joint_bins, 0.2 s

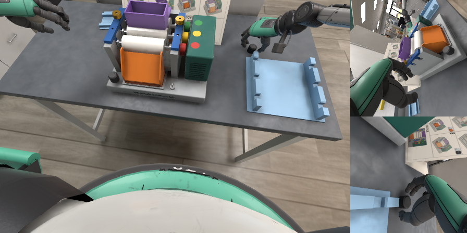R joints 96 37 -121 65 123 -24 -56, 663 -217 844, 28 -17 -95, 51 86 -1, 46, tips 15 17 124, 24 77 125, 6 77 125, -10 40 66, -21 39 60. L joints 93 99 -91 102 140 -52 -98, 462 409 1012, 49 -9 -87, -26 93 -24, 37, tips 15 -21 124, 24 -73 126, 6 -74 126, -10 -40 66, -21 -39 59. Torso joints 268. Base. Head 9 60. Camera 106 10 1299, 41 8 -91, 15 -99 -2

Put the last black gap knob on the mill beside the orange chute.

125 127 130 125 129 128 125 122 128 128 128 128 128 128 128 128 128 128 128 128 128 128 128 128 128 128 128 128 128 128 99 128 128 128 128 128 128 128 128 128 128 128 128 128 128 128 128 128 128 128 128 128
